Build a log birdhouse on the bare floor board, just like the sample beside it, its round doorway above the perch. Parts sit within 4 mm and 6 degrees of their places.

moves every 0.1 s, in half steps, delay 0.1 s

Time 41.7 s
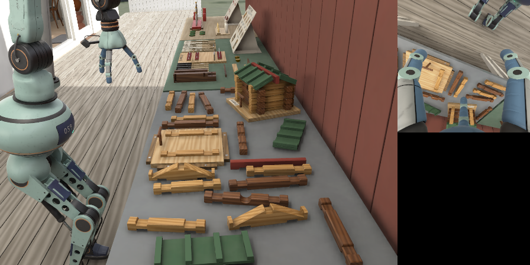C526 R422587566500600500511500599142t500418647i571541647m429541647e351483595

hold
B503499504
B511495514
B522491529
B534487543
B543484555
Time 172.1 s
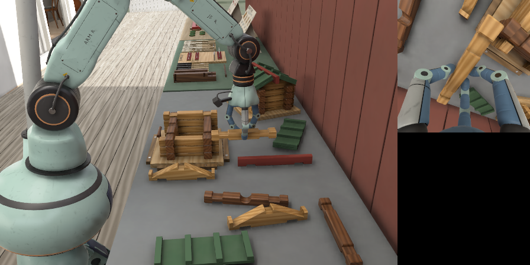C526 R520614501501600498500502600025t500473647i514511644m487511644e455497484

R380498550
R382498547497500501500
R395502543
R413504536499500502500
R443512524
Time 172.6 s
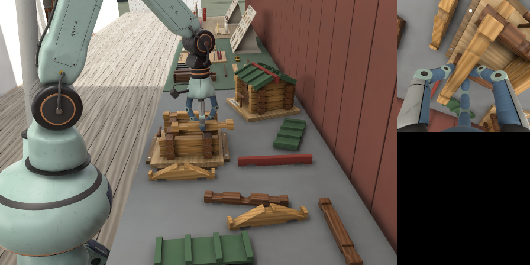C526 R493614512501600496500504600025t500473647i514511644m487511644e439489485

R467518514
R487512506
hold
R500500500
hold
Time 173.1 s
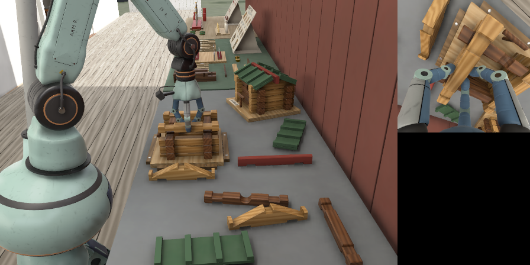C526 R487617515500600496500504600025t500473647i514511644m487511644e438489485

R500502500499500502500
R500512500499502502500
R497522501497504501500
R497524501
R500518500
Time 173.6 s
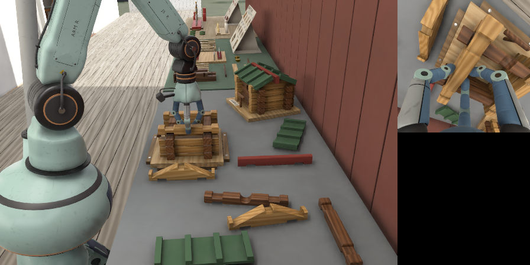C526 R486620515499600495501505600025t500473647i514511644m488511644e441491487

R500514500
R500510500
hold
hold
R500500500
Ri498495499m502494498
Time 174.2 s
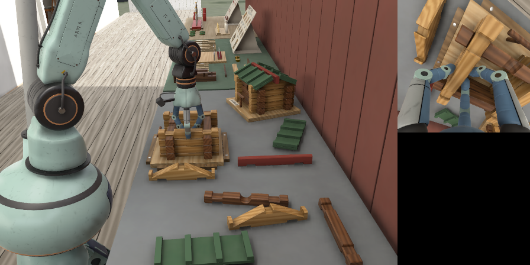C526 R486622515500600495501505600025t500473647i514511644m488511644e442492488

hold
hold
R500500500
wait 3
Rt500509497m503495499
Rt500504498i499498499m501497499
R500502500t500499500i501500500m500500499
Rt500498500i502501500m498501500
Rt500496500i504502500m496502500
R500502500t500494500i509504501m489504501
Rt500496500i510504502m488504502
Rt500500499i508502502
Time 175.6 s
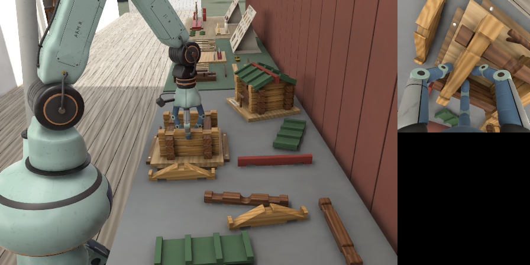C526 R486623515499600495501505600041t500467647i522515645m479515645e443492488

Rt500502500
Rm497500501
Ri501500500
hold
Ri501500500
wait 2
R500480500
R501462498500502500500
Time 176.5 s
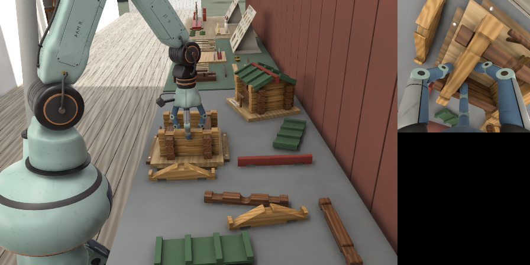C526 R486622515499600495501505600046t500469647i527515646m473516647e441491488

R508456491500504500500
R519460479500508500500t500498500i502502500m498501500
R542474458501520498500
R563490438501530498500m498501500
R576500421501536498500
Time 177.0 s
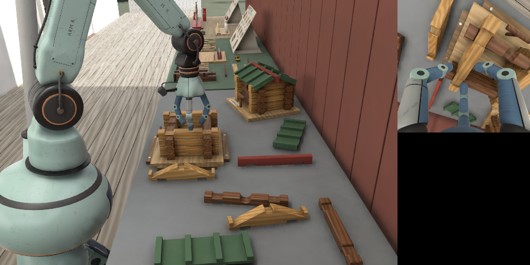C526 R493613508500600496513504599050t500467647i528517646m472516647e439489483

R583506416501540498500
R585514412499542497500
R586520413499542497500
R585520415499542497500
R584522414499540497500
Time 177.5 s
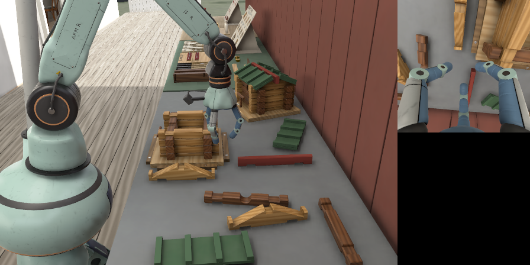C526 R515616485499600497549503587051t500467647i529517646m471517647e454496477

R583522416499540497500
R584522414499542497500
R585522412499542497500
R586522413499540497500
R586522413499542497500
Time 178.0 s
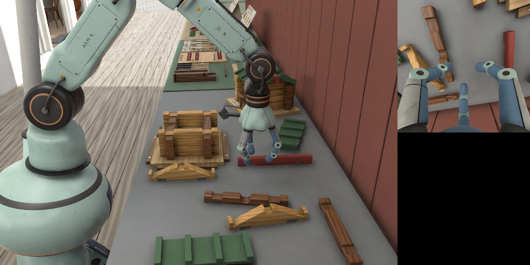C526 R538621462499600498578502562051t500467647i529517646m471517647e471508468

R585522415499542497500
R583524416501540498500
R583524416501540498500
R584526414499542497500
R580526419499540497500
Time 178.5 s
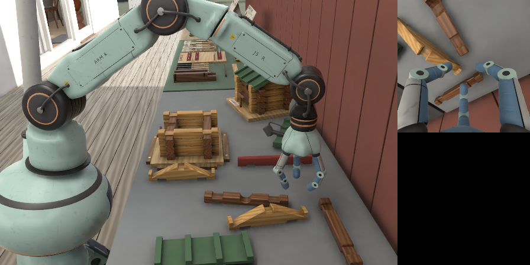C526 R561627438499600499596501528051t500467647i529517646m471517647e487530455

R570524431499532497500
R557520444499526497500
R540516462501520498500
R525512476501514498500
R513506487
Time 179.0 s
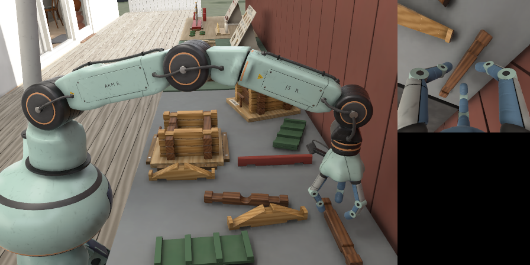C526 R577632423499600500600501502051t500467647i529517646m471517647e495555445

hold
hold
R501510488
R500522478
R499536480
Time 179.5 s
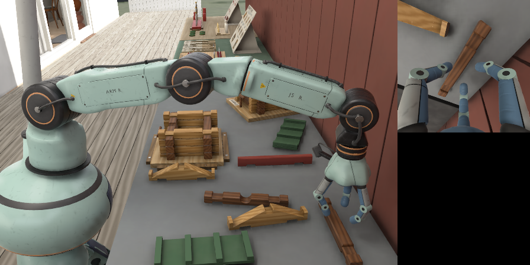C526 R578634420500600500600500500051t500467647i529517646m471517647e495559444

R498540489498500499500t500505500i497497500m504497500
R501534496
R500526500t500506500i496498500m505498500
R500514500t500505500i496498500m505498500
Rt500505500i496498500m505498500
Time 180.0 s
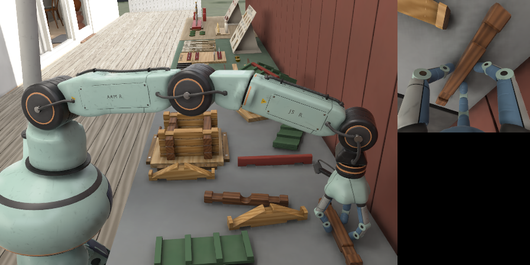C526 R577643418500600500600500500041t500473647i525515646m475514647e496563443

Rt500501500m504497500
Ri496498500m500499499
Ri496497500
Ri496497500m499500500
Ri496497500
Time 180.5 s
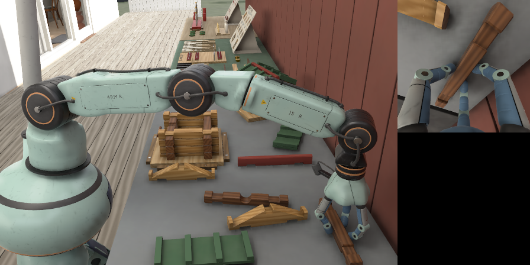C526 R577643418500600499600500500036t500473647i520513647m477514647e496563443

Ri495496499
Ri495496499
Rt500503499i498498499m501499499
Rt500507498i496496498m506496498
Rt500510496i492493495m509494496
Rt500510496i491493495m509494496
